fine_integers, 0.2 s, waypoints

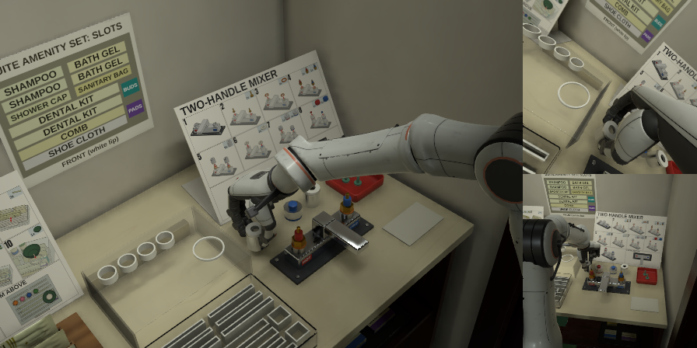R 701 78 65, -1 0 -100, 100 2 -1, 35, tips 21 37 176, 34 93 178, 9 94 178, -14 59 81, -31 59 73. Base. Camera -11 595 964, 61 -47 -64, -64 -76 -6
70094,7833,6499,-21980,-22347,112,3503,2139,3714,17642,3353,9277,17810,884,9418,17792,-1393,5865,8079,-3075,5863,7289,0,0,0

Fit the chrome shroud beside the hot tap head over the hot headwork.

69957,7731,11351,-21965,-22330,131,1981,2241,5370,17239,3251,8534,17628,882,8568,17486,-1446,6054,7984,-3048,5911,7232,0,1,1
